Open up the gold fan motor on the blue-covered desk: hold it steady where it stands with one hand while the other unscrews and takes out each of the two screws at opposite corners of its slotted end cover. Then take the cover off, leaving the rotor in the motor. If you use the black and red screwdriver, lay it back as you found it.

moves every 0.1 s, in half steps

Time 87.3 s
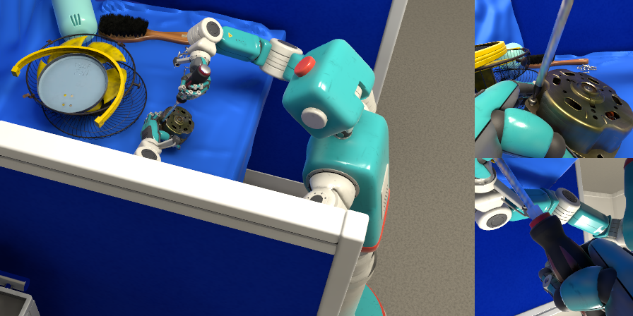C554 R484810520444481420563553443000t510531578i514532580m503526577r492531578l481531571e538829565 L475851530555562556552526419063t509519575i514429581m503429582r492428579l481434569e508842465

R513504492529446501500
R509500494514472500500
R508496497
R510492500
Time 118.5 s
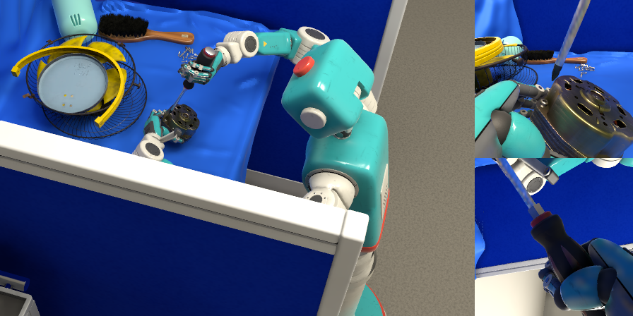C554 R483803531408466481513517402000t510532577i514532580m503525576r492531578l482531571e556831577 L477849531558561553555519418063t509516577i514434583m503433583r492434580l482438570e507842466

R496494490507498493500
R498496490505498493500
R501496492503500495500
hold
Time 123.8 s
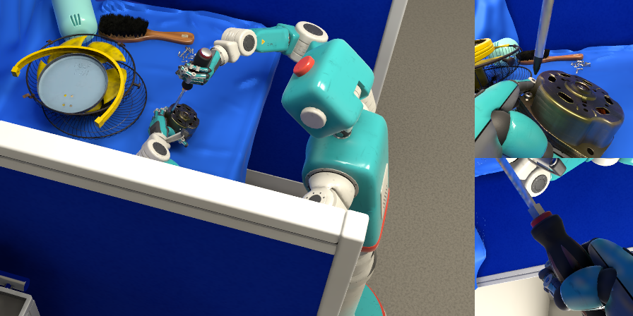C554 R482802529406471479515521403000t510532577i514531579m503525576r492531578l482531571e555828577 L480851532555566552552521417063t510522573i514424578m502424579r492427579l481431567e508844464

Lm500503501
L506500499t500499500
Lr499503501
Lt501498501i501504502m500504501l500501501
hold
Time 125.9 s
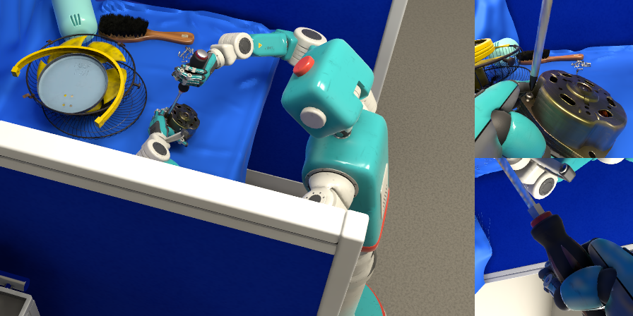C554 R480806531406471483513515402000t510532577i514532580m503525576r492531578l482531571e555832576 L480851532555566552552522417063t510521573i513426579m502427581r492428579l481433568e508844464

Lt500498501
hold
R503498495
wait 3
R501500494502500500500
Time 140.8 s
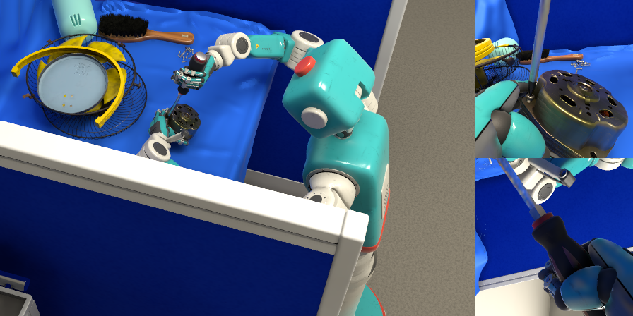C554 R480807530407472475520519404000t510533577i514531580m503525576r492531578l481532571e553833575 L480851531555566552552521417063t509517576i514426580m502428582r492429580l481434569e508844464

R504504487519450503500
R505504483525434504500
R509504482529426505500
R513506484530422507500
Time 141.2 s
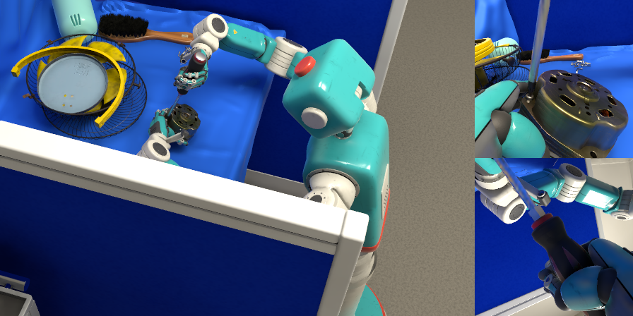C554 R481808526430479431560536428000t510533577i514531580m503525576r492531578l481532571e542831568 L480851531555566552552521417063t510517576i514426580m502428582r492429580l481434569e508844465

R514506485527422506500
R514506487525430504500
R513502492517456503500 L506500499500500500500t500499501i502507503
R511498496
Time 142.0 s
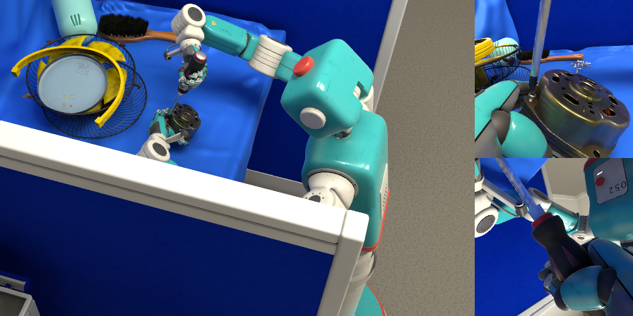C554 R484807524450485415575542449000t510533577i514531580m503525576r492531578l482532571e533822560 L480851531555565552552522417063t511518576i515427580m502428582r492429580l481434569e508844464

R494494511469578497500
R492494514467588495500
R494496515467588495500
R496498515469580497500
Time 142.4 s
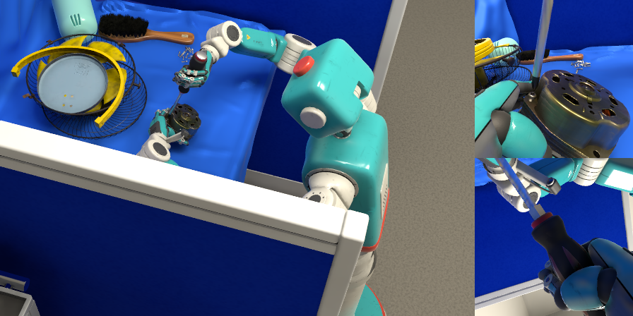C554 R480806529410474465530523407000t510533577i514531580m503525576r492531578l482532571e549833572 L480851532555565552552521417063t511518576i515427580m502428582r492429580l481434569e508844464

R500496510478554500500
hold
R502496498498506500500
hold
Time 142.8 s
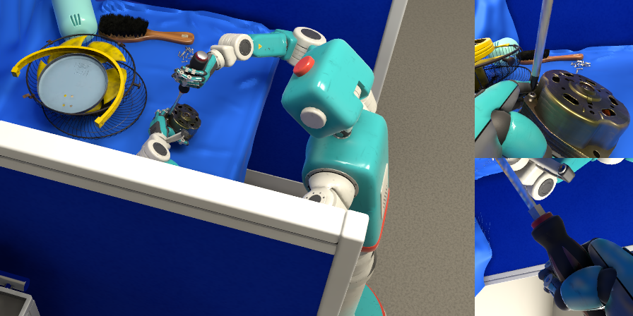C554 R480806530406472482514516402000t510533577i514531580m503525576r492531578l482532571e554831576 L480851532555565552552521417063t511518576i515427580m502428582r492429580l481434569e508844464

hold
R504502497
R502506498500498502500
R499506496
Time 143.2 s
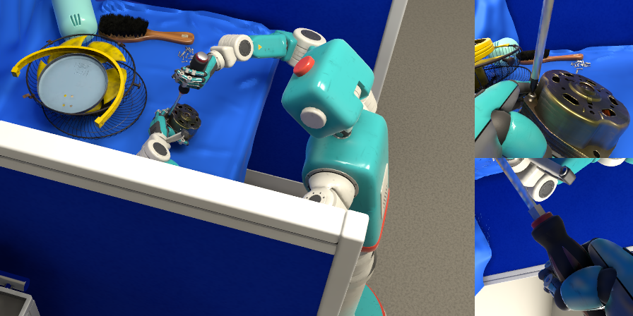C554 R480807530406471482514516402000t510533577i514531580m503525576r492531578l482532571e554832576 L480851532555565552552521417063t511518576i515427580m502428582r492429580l481434569e508844464

R499506494500498500500
R501504492506486499500
R500504490512470500500
R502504487519450503500
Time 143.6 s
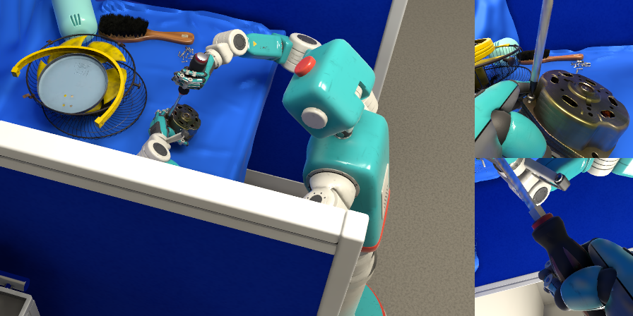C554 R480807529408472471524520405000t510533577i514531580m503525576r492531578l481532571e552834574 L480851531555565552552522418063t510518576i514427580m502428582r492429580l481434569e508844464

R506504485525434504500
R509506484529426505500
R513506484530422507500
R514506485530422507500
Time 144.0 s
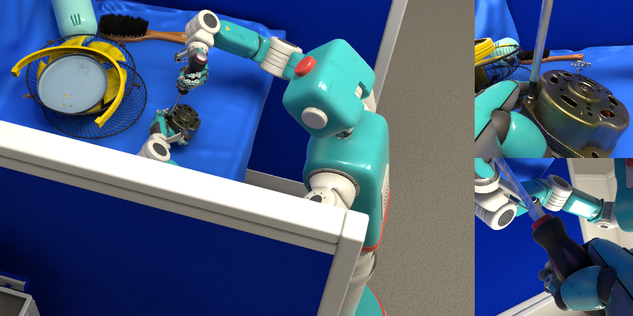C554 R483808525441482421569540440000t510533577i514531580m503525576r492531578l481532571e539829566 L480851531555565552552522418063t510518576i514427580m502428582r492429580l481434569e508844464

R514506487525430506500l501498499
R513504492515456504500
R509500494
R510496498 L506500501
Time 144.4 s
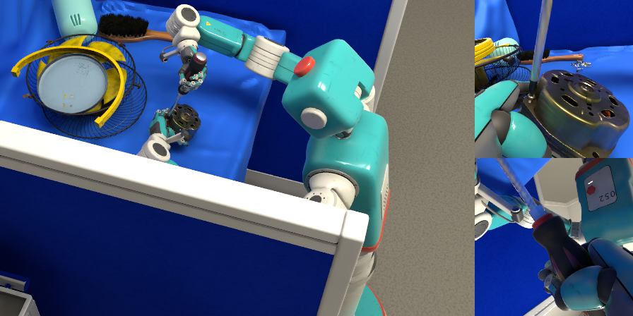C554 R485808524464489407581546463000t510533577i514531580m503525576r492531578l482531570e531820557 L480851531555565552552522417063t510518576i515427580m502428582r492429580l481434569e508844464

R510492498498504500500
R502492502490530500500
R497492505477558498500
R496494511469578497500
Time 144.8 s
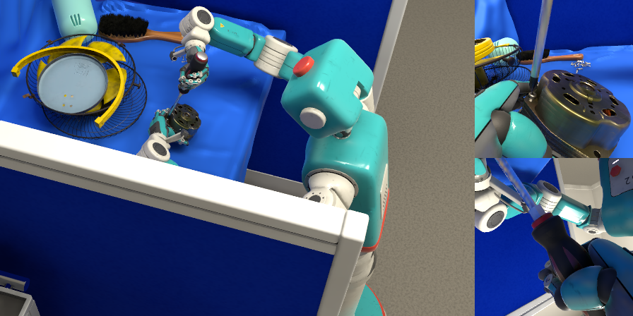C554 R483807525439481423567539437000t510533577i514531580m503525576r492531578l482531570e536826564 L480851532555565552552521417063t511518575i515427580m502429582r492430581l481434569e508844464

R492494514467586495500 Li500505502m500504501
R492496515467586495500
R494496515469582495500
R501496508477556498500
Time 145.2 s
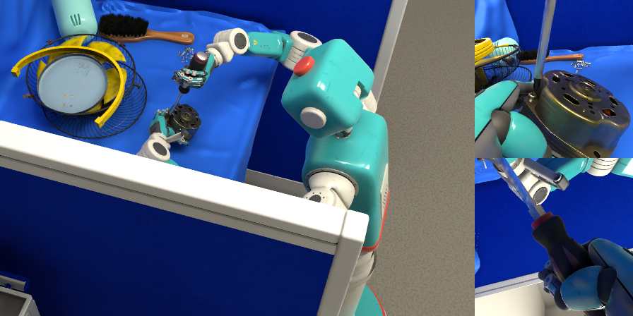C554 R480806530407473477518519404000t510533577i514531580m503525576r492531578l482531570e552833574 L480851532555565552552521417063t511518575i514427580m502429582r492430581l481434569e508844464

R504494501488522502500i498482487l499499500
hold
hold
R502500498
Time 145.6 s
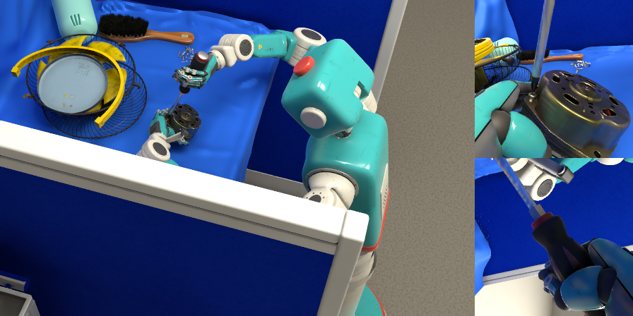C554 R480806530406471482514516402000t510533577i514531579m503525576r492531578l482532570e555832576 L480851532555565552552521417063t511518575i514427580m502429582r492430581l481434569e508844464

R500502500500502500500 Lt497497501r500505501
R498504498
R497506496502498500500
R499504494506486499500
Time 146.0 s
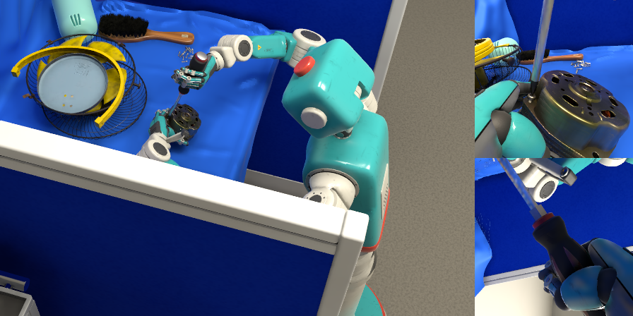C554 R480807530406471482514516402000t510533577i514531579m503525576r492531578l481532570e554832575 L480851532555566552552521417063t510518575i514427580m502428582r492430580l481434569e508844464

R501504492512470500500
R502504487519450503500
R508504485525434506500
R511506484528424507500
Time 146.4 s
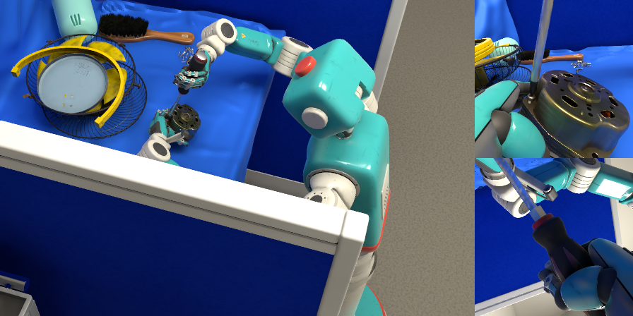C554 R481807528417475449544528415000t510533577i514531579m503525576r492531578l481532570e546834570 L480851531555565552552521418063t509518575i514427580m503428582r492430580l481434569e508844464

R513506484530422507500
R514506485530424507500
R514506487525430506500 Lt500498502i502505502
R513504492515456504500
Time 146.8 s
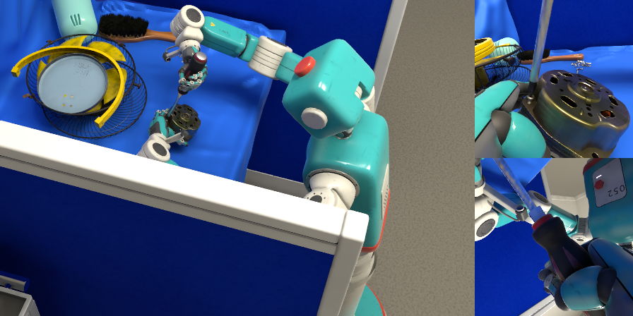C554 R484809524460488409580545459000t509533577i514531579m503525576r492531578l481532570e532822560 L480851531555565552552521418063t510519575i514427580m503428582r492430580l481434569e508844464

R510500496507482503500
R510494498
R508492501498504500500
R502492502488532500500
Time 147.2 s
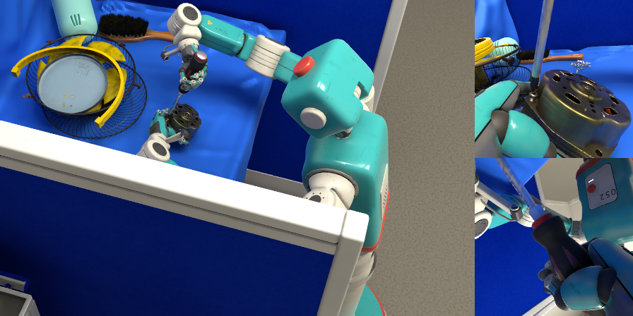C554 R484808524459488409579545459000t510533577i514531579m503525576r492531578l482532570e531820558 L480851531555565552552521417063t512518576i514427580m503428582r493430580l481434569e508844464

R497492505475562498500
R494492511469580495500
R492494515466588494500
R492496515467588495500
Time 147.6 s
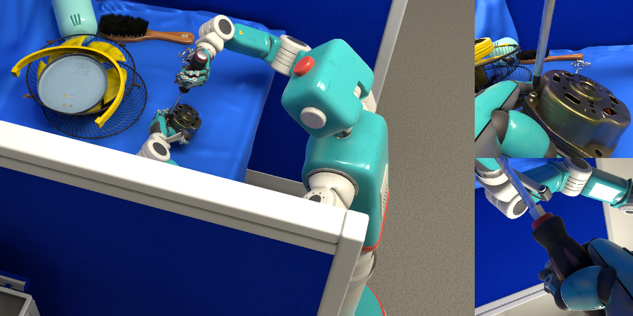C554 R481807527421476444549531418000t510533577i514531579m503525576r492531578l482532570e545832570 L480851532555566552552521417063t512518576i514427580m503428582r493430580l481434569e508844464

R494496515469580497500 Lt497497500i502506502
R501496508478550500500
R504496501490520502500
hold
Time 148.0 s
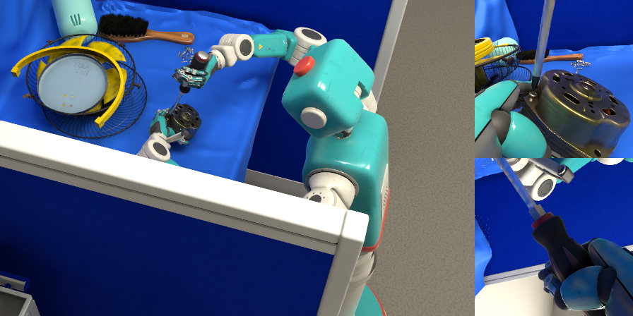C554 R480806530406472483513516402000t510533577i514531579m503525576r492531578l482532570e555832576 L480851532555566552552521417063t511518575i515427580m503428582r493430580l481434569e508844464

hold
R502498500
R500500500498498500500
R500504498
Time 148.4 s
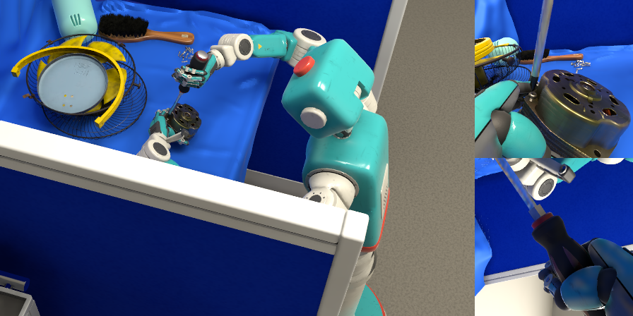C554 R480807531406472482514515402000t510533577i514531579m503525576r492531578l482532570e554832576 L480851532555565552552521417063t511518575i515427580m503428582r493430580l481434569e508844464

R499506496500498500500
R501504492506486501500
R500502490512470500500
R502504487521450503500
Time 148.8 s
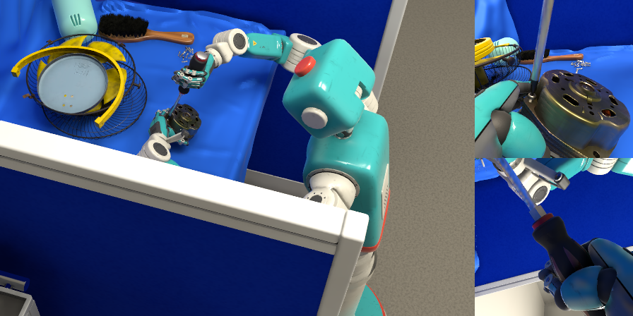C554 R480807529410473467528521406000t510533577i514531579m503525576r492531578l481532570e552834574 L480851531555565552552521417063t510517575i515427580m503428582r493429580l481434569e508844464

R508504485525436504500
R511504484527426506500
R511504484530420507500
R514506485530422507500
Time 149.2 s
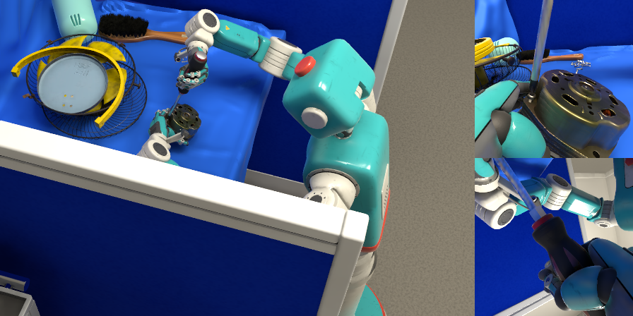C554 R483808525441482421569539440000t510533577i514531579m503525576r492531578l481532570e539829566 L480851531555565552552521417063t510518575i515427580m503428582r493429580l481434569e508844464

R514506487525432506500
R513502492515456504500
R510500496
R510496498
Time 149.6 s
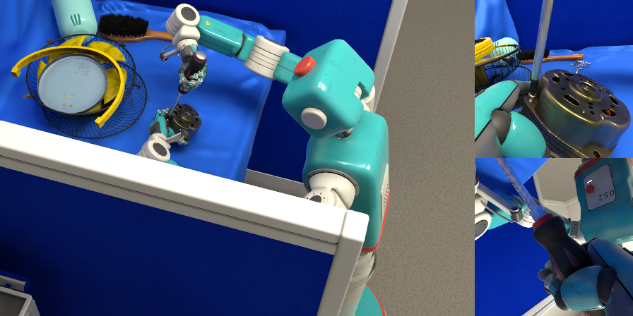C554 R485808524464489407581545463000t510533577i514531579m503525576r492531578l481532570e531819557 L480851531555565552552521417063t510518575i515427580m503428582r493429580l481434569e508844464

R510492498498504500500
R502490502490530500500
R497492507479560497500
R494494511471578495500
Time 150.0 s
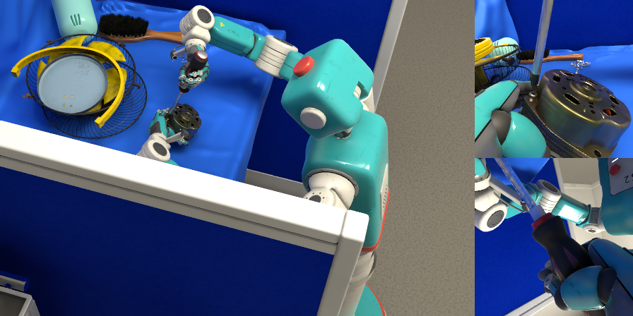C554 R484807525444483419571540443000t510533577i514531579m503525576r492531578l482532570e537826564 L480851532555565552552521417063t511518575i515427580m503428582r493430580l481434569e508844464

R492494514467586495500
R492496515467586495500
R494498515469582495500 Lt498498501i500505502m499505501
R499496508478556500500
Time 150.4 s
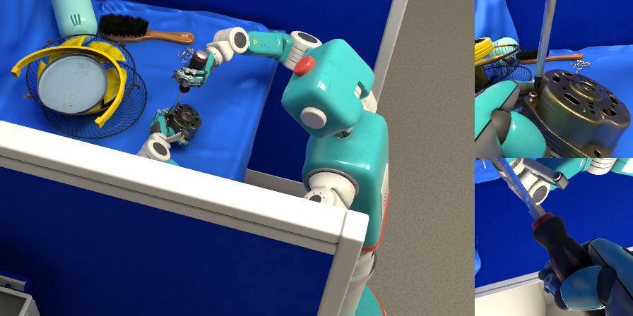C554 R480806530406473477519518403000t510533577i514531579m503525576r492531578l482532570e552833574 L480851532555565552552521417063t511518575i515427580m503428582r493430580l481434569e508844464

R504494501488522502500
R504498499496504501500
R502498498
hold
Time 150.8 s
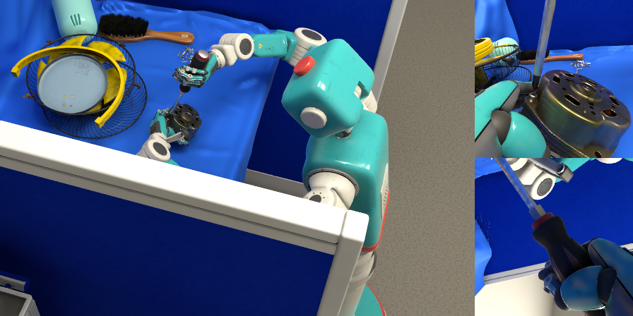C554 R480806531406472482514515402000t510533577i514531579m503525576r492531578l482532570e555832576 L480851532555565552552521417063t511518575i514427581m502429582r493430580l481434569e508844464

R501500496
R501504494502500500500
R499504494
R497504494
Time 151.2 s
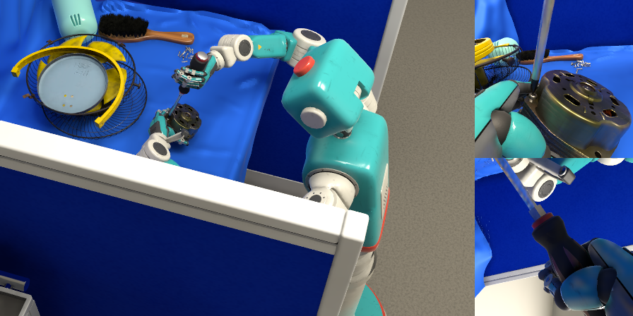C554 R480807530406472482514516402000t510533577i514531579m503525576r492531578l482532570e554832576 L480851532555565552552521417063t510518575i514427581m502429582r493430580l481434569e508844464

R499504494504490499500
R501504492510476500500
R502504487518458501500
R506504485525440504500
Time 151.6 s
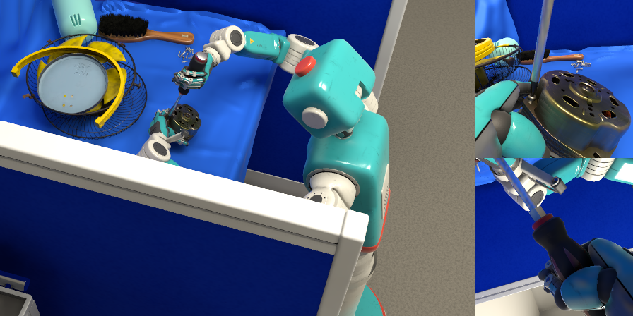C554 R480807529410474465530522407000t510533577i514531579m503525576r492531578l481532570e550834573 L480851531555565552552521418063t510518575i514427581m502429582r493430580l481434569e508844464

R508504485527426506500
R511506484527420506500
R513506484527422506500
R514506485527426506500
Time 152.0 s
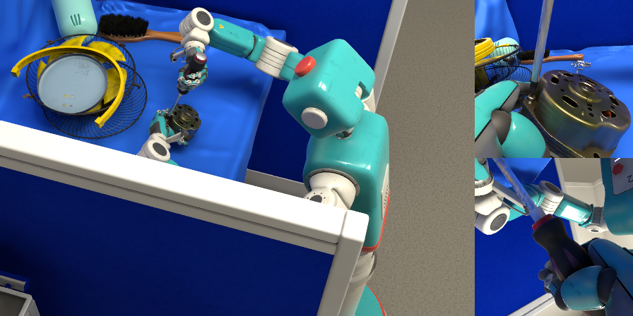C554 R483808524448485416575541447000t509533577i514531579m503525576r492531578l481532570e536827564 L480851531555565552552521418063t509518575i514427581m502429582r493430580l481434569e508844465

R512504490519448505500
R511500494509476503500
R510496498 Lt501497501i502504501m499504500r499505501
R510492500
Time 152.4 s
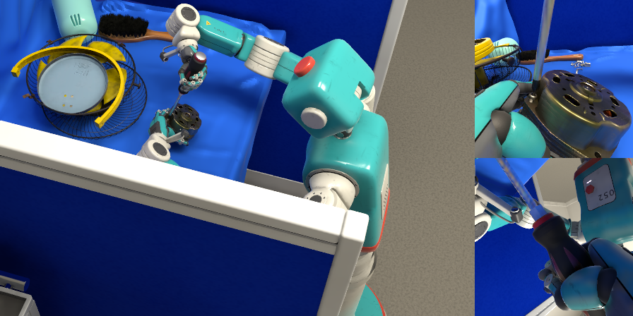C554 R485808524463491407582545463000t510533577i514531579m503525576r492531578l481532570e531819557 L480851532555565552552521417063t511518575i515427581m502429582r492430580l481434569e508844464

R504490501490522502500
R496492503480552499500
R495494509471574497500
R494494513467586495500 Lt497498501m500505501
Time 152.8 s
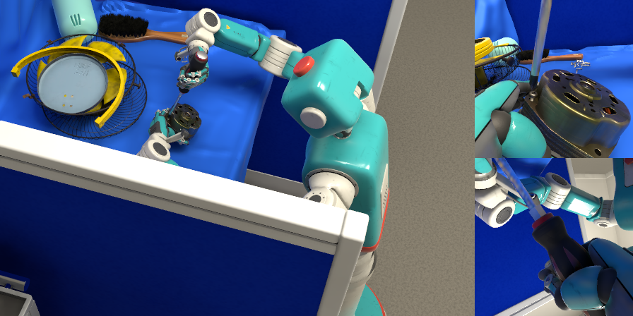C554 R482807526430479432560535428000t510533577i514531579m503525576r492531578l482532570e539828566 L480851532555566552552521417063t512517576i515427580m502428582r492430580l481434569e508844464

R492496515467588495500
R494498515469584495500
R500498510475564498500
R503496504486532502500
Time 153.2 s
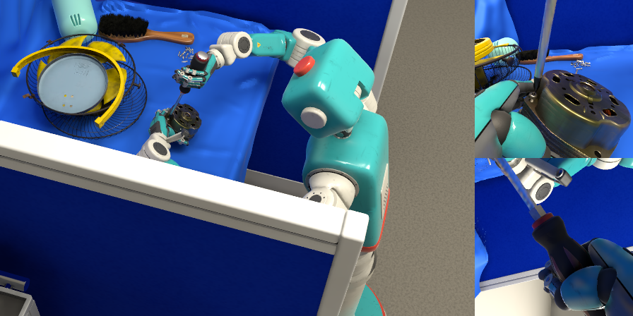C554 R480806530406473481515517403000t510533577i514531580m503525576r492531578l482532570e554832575 L480851532555566552552521417063t510518575i515427580m502429582r492430580l481434569e508844464

R502496500
hold
hold
R501498496500498498500
R499502496
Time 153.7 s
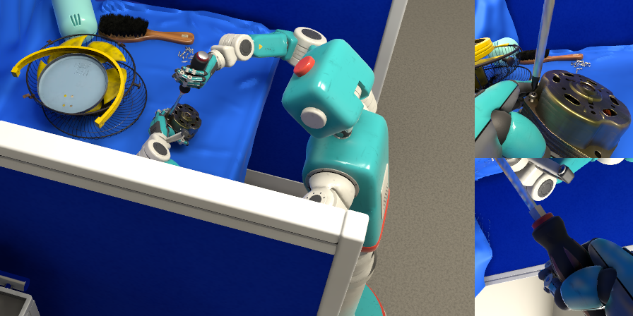C554 R480806530406472482514516402000t510533577i514531580m503525576r492531578l482532570e554831576 L480851532555566552552521417063t510518575i515428580m502429582r492430580l481434569e508844464

R499504496
R499504496502498500500
R501504494506486501500
R502504489512470500500 Li500503501r500505501
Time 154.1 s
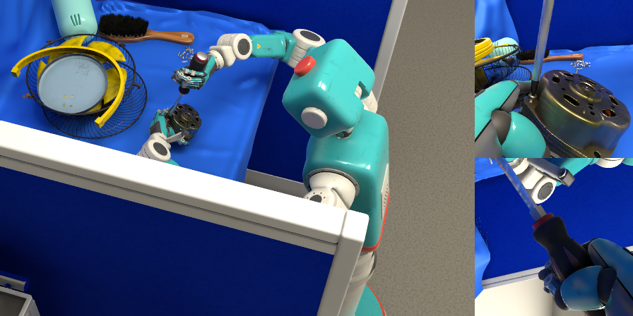C554 R480807530406473480516517403000t510533577i514531579m503525576r492531578l481532570e553833575 L480851532555566552552521417063t510518575i515427580m502429582r492430580l481434569e508844464

R504504487519450503500
R506502485525434504500
R509504484527426506500
R511504484529422505500
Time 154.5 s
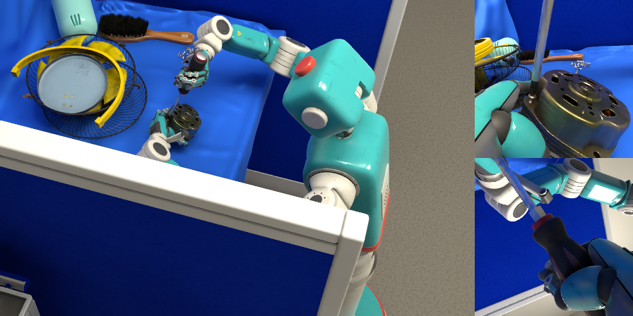C554 R481808526426479437556533424000t510533577i514531579m503525576r492531578l481532570e543831568 L480851532555565552552521417063t510518575i514427580m502429582r492430580l481434569e508844464

R514506485529422505500
R514504487525430506500
R513502492515458504500 Lt500498502m500504501
R511498494506484501500
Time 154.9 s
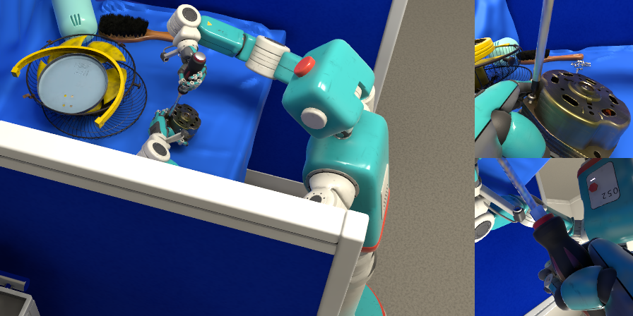C554 R484809524461490409580544460000t510533577i514531580m503525576r492531578l481532570e531820557 L480851531555565552552521417063t510518575i514427580m502429582r492430580l481434569e508844464

R510494498
R508492499498504500500 Lt499495502i500505502m500506501l500501501
R502490502488530500500
R497492505477558498500
